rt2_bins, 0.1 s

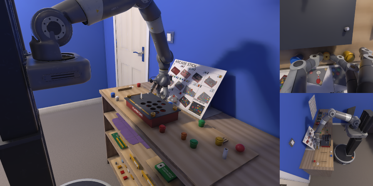R 667 116 37, 0 5 -100, 17 98 5, 18, tips 0 -21 176, 30 107 170, 0 20 178, -30 107 171. Base. Camera -5 -688 477, 49 79 -36, 85 -53 1

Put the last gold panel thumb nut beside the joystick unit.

0 124 130 139 128 128 147 249 128 128 128 128 126 128 128 128 128 128 128 128 128 128 128
